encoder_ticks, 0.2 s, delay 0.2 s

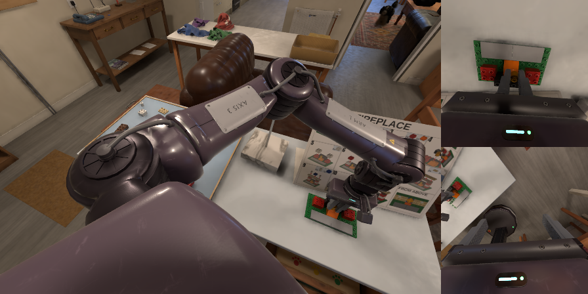R joints -22 141 32 102 -76 43 138, 472 -305 352, 3 -1 -100, -9 -100 1, 110. L joints 93 7 -115 70 -67 10 4, 535 24 47, 0 0 -100, -49 87 0, 14. Torso joints 769. Base. Head 54 50. Camera 102 60 635, 37 52 -77, 81 -59 0
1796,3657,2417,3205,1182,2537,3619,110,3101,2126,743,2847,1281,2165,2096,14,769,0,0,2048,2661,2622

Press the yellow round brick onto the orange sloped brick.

1794,3658,2416,3202,1183,2538,3618,110,3094,2123,740,2839,1285,2163,2093,0,768,0,0,2048,2661,2622
